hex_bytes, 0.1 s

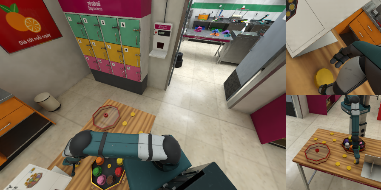R -536 914 103, 0 100 0, -100 0 2, 56, tips 15 11 124, 21 82 125, 4 82 125. Base. Head -25 48. Camera 949, 0 74 67, 100 0 0

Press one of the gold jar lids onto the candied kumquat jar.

800800800800800800697800800800800800800800800800800800800800800
